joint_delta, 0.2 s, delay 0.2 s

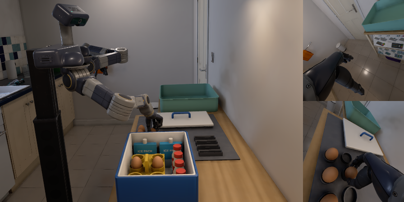R joints 47 72 -109 105 54 -42 23, 443 -64 49, 0 0 -100, 67 75 0, 35, tips 15 20 125, 24 70 126, 6 70 125, -10 40 61, -21 40 55. L joints 42 98 80 99 -62 -102 -90, 162 629 273, 0 0 -100, -71 -71 0, 96, tips 15 12 123, 21 -106 124, 4 -106 125, -13 -107 122, -28 -104 102. Torso joints 640. Base. Camera 236 -1447 612, 14 95 -27, 99 -16 -4

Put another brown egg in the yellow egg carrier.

R542613572562675469415485t501512498i499493499m500494498r500501496l500501497 L501501499500499499500500 B500500500
